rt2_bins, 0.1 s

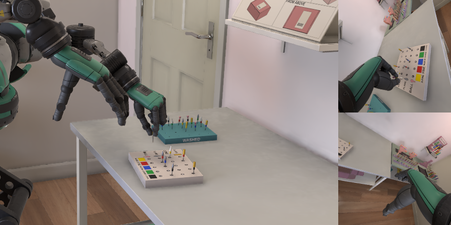R 370 -419 294, 0 0 -100, 100 0 0, 96, tips 15 -12 123, 21 106 124, 4 106 125, -13 107 122, -28 104 102. L 513 67 95, 20 9 -98, -81 57 -11, 0, tips 15 -37 124, 16 -54 126, 7 -44 73, -10 -40 65, -22 -39 58. Camera 437 -1421 614, 8 95 -30, 100 -7 4

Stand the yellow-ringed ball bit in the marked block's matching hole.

0 128 128 128 128 128 128 0 128 128 128 128 128 128 128 128 128 128 128 128 128 128 128 126 123 122 128 127 131 255 128 128 128 128 128 128 128 128 128 128 128 128 128 128 128
